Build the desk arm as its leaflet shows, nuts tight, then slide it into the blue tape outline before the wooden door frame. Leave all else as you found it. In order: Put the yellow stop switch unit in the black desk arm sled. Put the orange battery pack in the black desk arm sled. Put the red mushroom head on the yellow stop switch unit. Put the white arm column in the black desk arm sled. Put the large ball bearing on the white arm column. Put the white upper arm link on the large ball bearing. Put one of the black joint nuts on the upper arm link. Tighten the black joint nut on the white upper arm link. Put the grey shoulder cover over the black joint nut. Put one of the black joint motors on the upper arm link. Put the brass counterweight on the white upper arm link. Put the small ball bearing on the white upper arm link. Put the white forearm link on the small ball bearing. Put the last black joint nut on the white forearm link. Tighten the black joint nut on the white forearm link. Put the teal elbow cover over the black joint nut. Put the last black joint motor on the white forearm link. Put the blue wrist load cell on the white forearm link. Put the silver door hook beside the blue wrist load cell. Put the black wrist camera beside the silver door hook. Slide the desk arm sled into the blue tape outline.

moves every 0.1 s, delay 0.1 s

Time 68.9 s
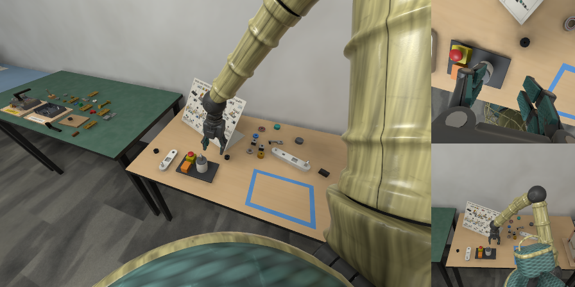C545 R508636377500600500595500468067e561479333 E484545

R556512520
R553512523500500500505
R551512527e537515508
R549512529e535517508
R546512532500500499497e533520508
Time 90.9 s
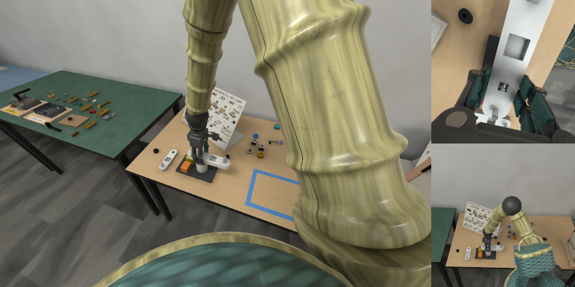C545 R485648372500600500465500406048e509481324 E484545

R500502499
hold
hold
R500499500
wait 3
R500500500500500500514
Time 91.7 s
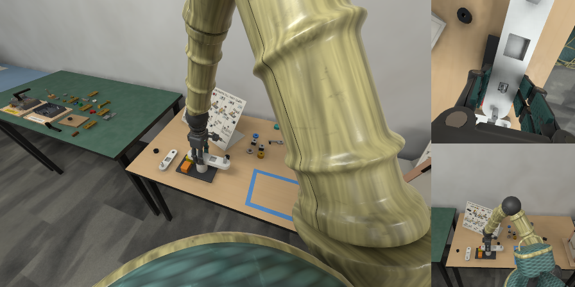C545 R485648372500600500464500407048e509482324 E484545

R500500500500500500511
hold
hold
hold
hold
R499493499
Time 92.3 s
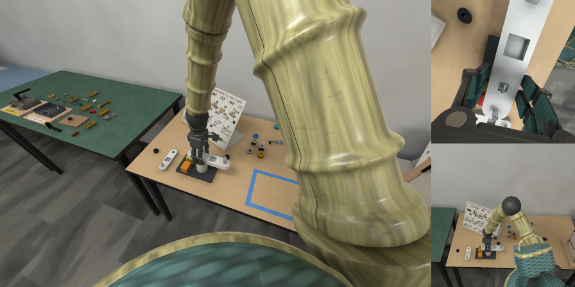C545 R485648373500600500464500407059e509482324 E484545

R498486500500498500500
R492477503500491500500
R484473507500483500503
R477478511500475500500
R471486513500469500496e510502509
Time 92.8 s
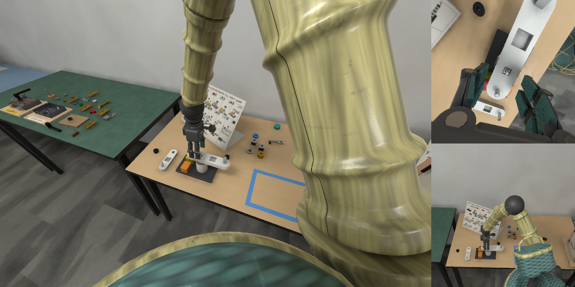C545 R479637375500600500488500401062e513477320 E484545

R469491515500467500500e510507515
R469494515500466500495e508510517
R469498514500466500500e507513520
R469501514500467500500e506516522
R470505514500467500500e503519523
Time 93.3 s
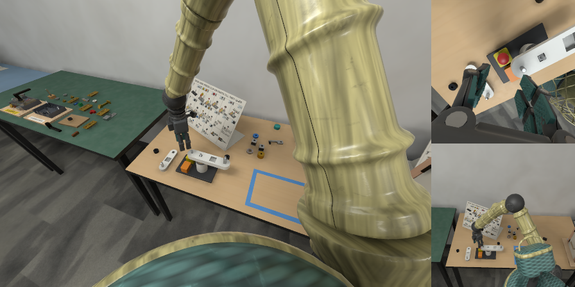C545 R461634383500600500551500414057e517483330 E484545

R470508515501467501500e502522524
R469512515501467501503e500526526
R469515514500467500500e498529527
R469517514500466500496e497531526
R469518514501466501500e496533525
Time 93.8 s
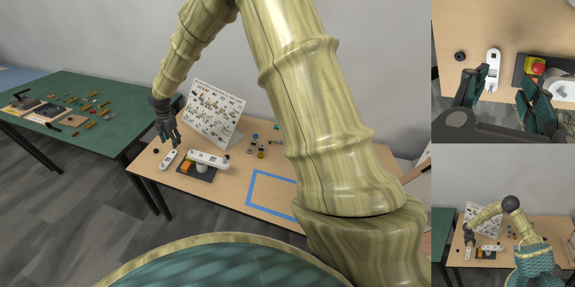C545 R445642391501600499593499462057e516498344 E484545

R469518514501467501500e495535524
R470518514501467500500
R470518514501467500500
R469518514500467501500
R471517513500469501500
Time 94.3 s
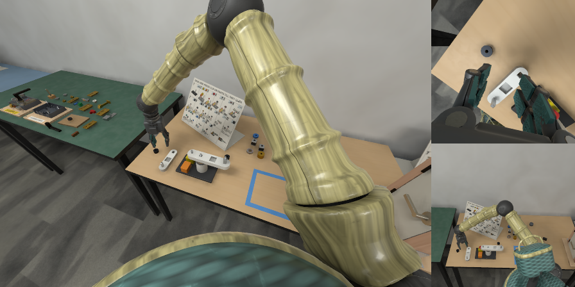C545 R428651399500600499597500525054e512518356 E484545

R474518512501472500503e491536514
R478518510501476500500e491532511
R483518508501481501500e491527508
R489516505501488501495
R494514501500495500500
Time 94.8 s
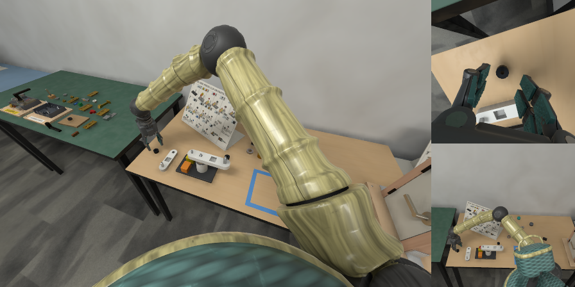C545 R417661404500600499579500562056e507535361 E484545

R498507500500498500500
hold
hold
R500500500
hold
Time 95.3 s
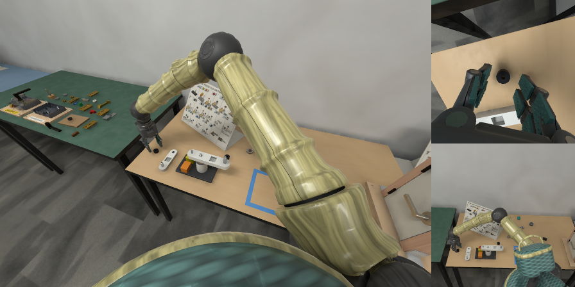C545 R416663404500600499577500563052e506536361 E484545

hold
hold
R501507499
R502514499
R501517499
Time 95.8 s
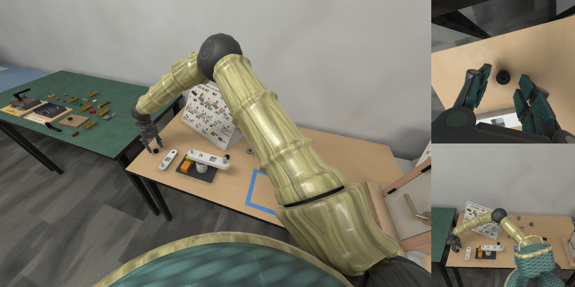C545 R417667404500600499577500563052e505538362 E484545

R500514500501500501487
R500508499
R501502499501500500470
R501500500
R500500500
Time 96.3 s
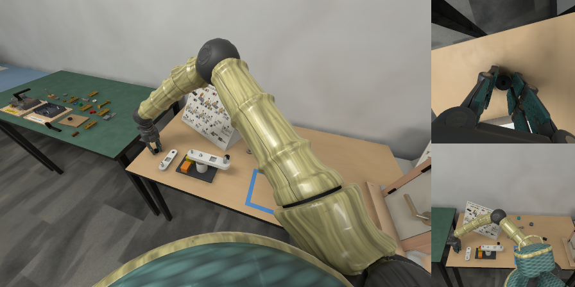C545 R417671404500600501577500563027e504540362 E484545

hold
hold
R501493499500499500490
R504485498500496500500
R511478495500489500500e519484502
R518474491500481500500e528481504
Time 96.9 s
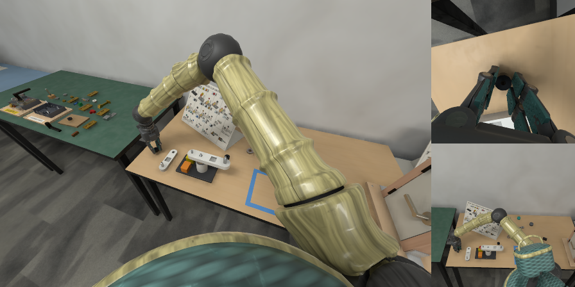C545 R419665403500600501572500570027e508535362 E484545

R524475488500474500500
R529477487499470500500
R530478485499468499500
R531478485500467499500e540485504
R531479485500467499500
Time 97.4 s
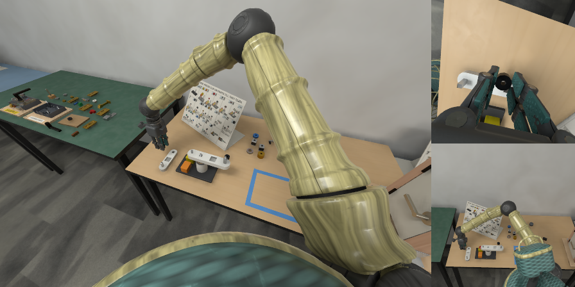C545 R435652395499600501523499597027e528524364 E484545

R531479486499467499500
R531479485499467499500
R531479485500467500500e543492500
R531479485500467500500e544495500
R532480486500467499500e542495499
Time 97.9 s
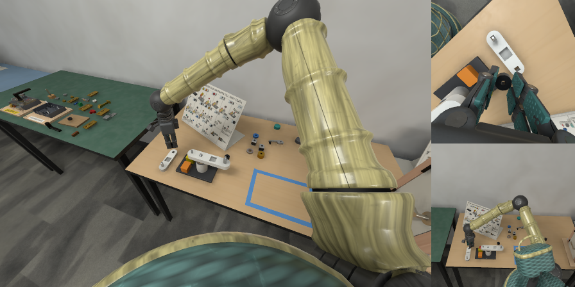C545 R452641388499600500462499592027e552518364 E484545

R531482486500467499500e540496497
R531484485499467499500e540498496
R531486485499467499500e539501496
R531489485500467499500e538502496
R530493485500468499500e536504496
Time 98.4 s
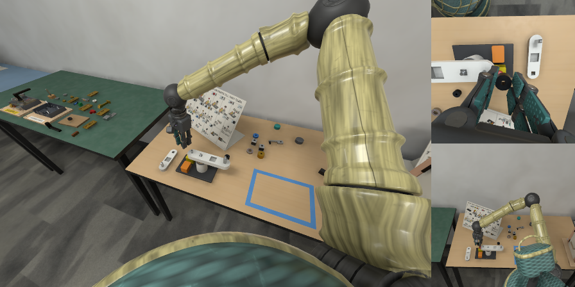C545 R469632380499600500414499552027e574517362 E484545

R528495487500470499500e534505496
R525498488499473499500
R522500489499476499500
R519504491500479500500
R516507493500483500500
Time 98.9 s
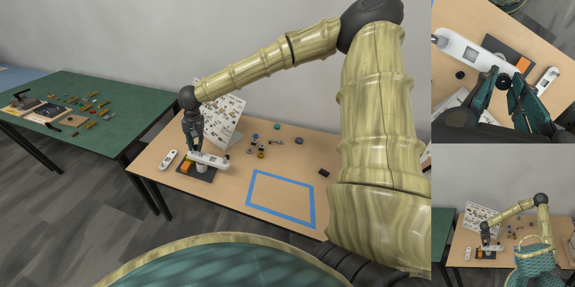C545 R482632374500600500400500504027e589520359 E484545

R510510495500489500500e510509501
R505511498500495499500e504509503
R501508498500498499500e500506503
Re499501501
hold
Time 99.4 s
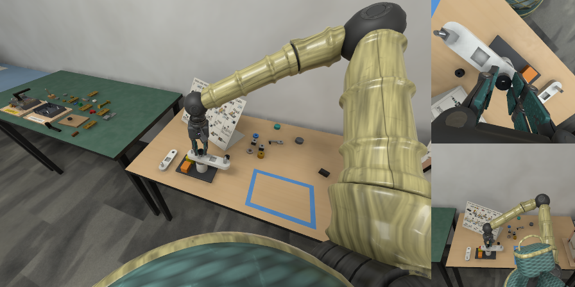C545 R486636372500600499400500493027e592523360 E484545

hold
hold
R499502501
R499503500
R500504500
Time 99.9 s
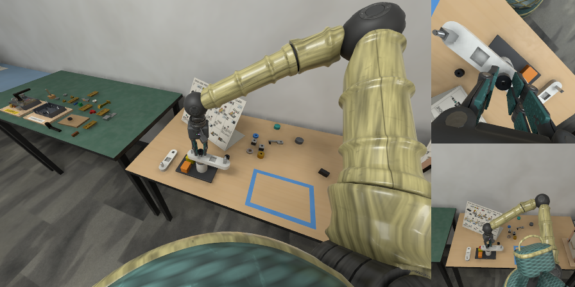C545 R485637372500600499400500493027e591523361 E484545

R500505500
R500505500500500501500
R499505500
R500506499
R500505499
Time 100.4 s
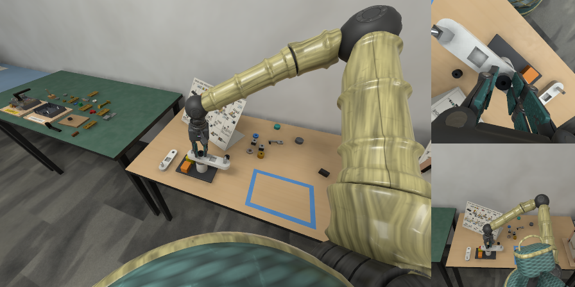C545 R485640372499600500400499493027e591524361 E484545

R500500500
hold
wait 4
R500499499500502500500
R500500499500514500500
R500500499500529500500e495492498
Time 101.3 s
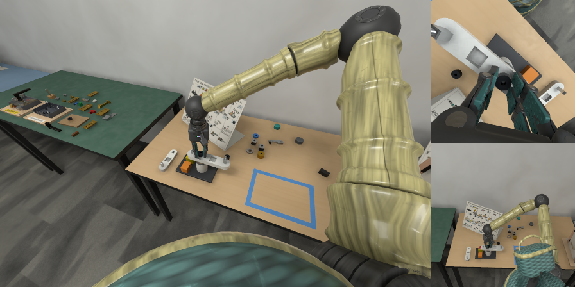C545 R485640372499600500400499497027e590523361 E484545

R500500499500540500500
R500500499500547500500e492487496
R500500499500551500500
R500500499499552500500e490485495
R500500499499553501500
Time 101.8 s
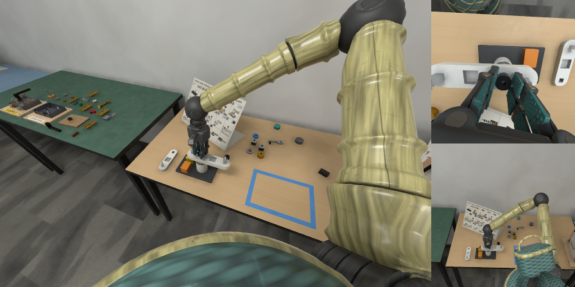C545 R485640372500600500431500573027e586516359 E484545

R500500499500552500500e487483494
R500500500500552500500
R500500500499553500500e484481492
R499500500499553500500e482481492
R499500500500553500500
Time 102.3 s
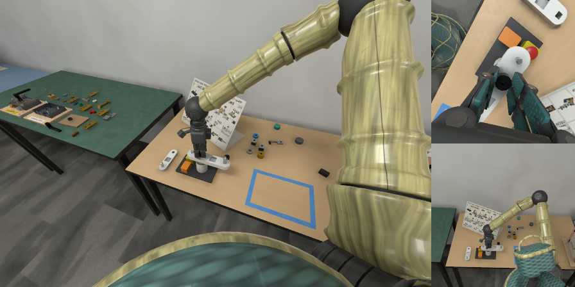C545 R486640372500600500524500597027e577506355 E484545

R500500500500553500500e479479489
R500500500499554500500
R500500500499555500500e474478487
R500500500500555500500
R500500500500555500500e468477483
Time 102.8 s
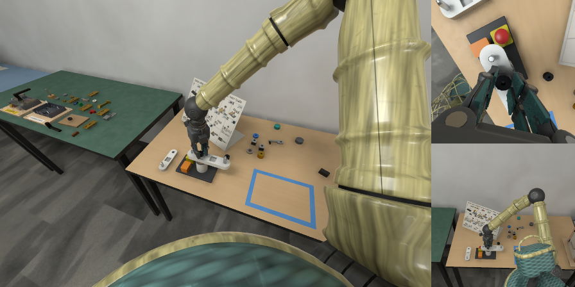C545 R485640372500600500596500529027e563493347 E484545

R500500500500555500500
R500501500500555500500e463479481
R500501500500555500500
R500501500500555499500e460482480
R501501499500555499500
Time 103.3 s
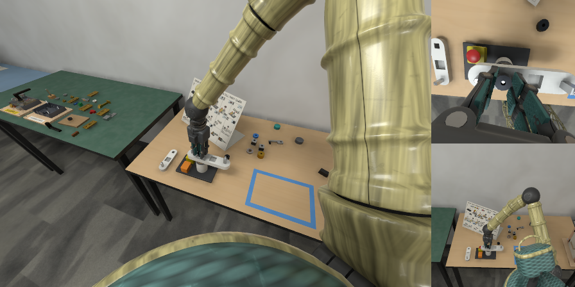C545 R485640372499600499572500431027e545483337 E484545

R501501499500555499500e460487479
R501501499500555499500
R501501499499551499500
R501501499499543499500
R501501499500530499514
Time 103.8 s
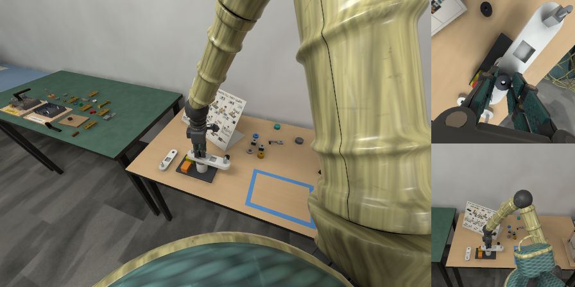C545 R485640373499600500480500402027e526478327 E484545

R501501499500514499507
hold
hold
hold
hold
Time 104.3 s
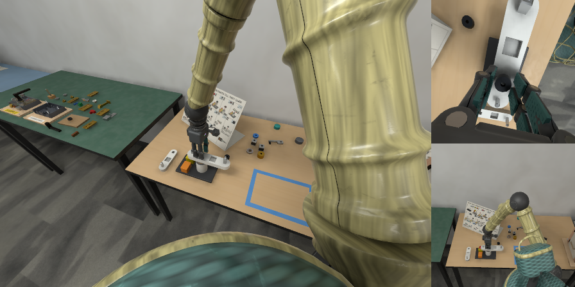C545 R486640372500600500461500408034e522477325 E484545

R499500499500493500500
R500500500500480500500
R500500500500465500500
R500500500500452500500e533506518
R500500500500445500500
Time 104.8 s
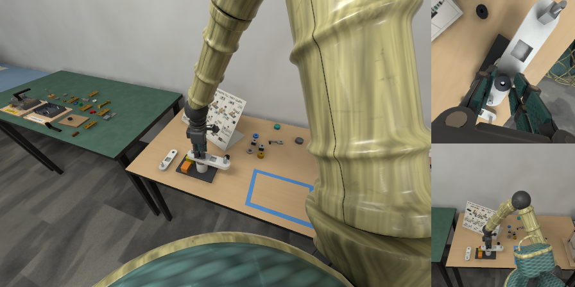C545 R485640372500600500510500401034e531479330 E484545

R501500500500444500500e539511521
R500500500500443500500
R499499500500443500500e540516521
R500500500500443500500e540519521
R500500500501444500500e539520520
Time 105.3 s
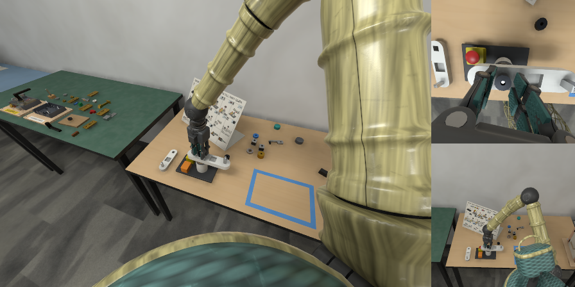C545 R486640372500600500593500464034e552486341 E484545

R500500500501443500500
R499499500500443499500e535524519
R499500499500444499500
R500500500500445500500e530524515
R500500500500445500500
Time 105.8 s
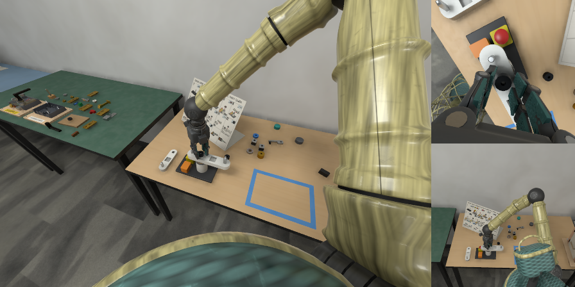C545 R485640372500600500576500565034e571499351 E484545

R500500500501445500500e524524512
R500500500501446500500
R500500499500447500500e519520509
R500500499500448499500e517521510
R500500500501448499500
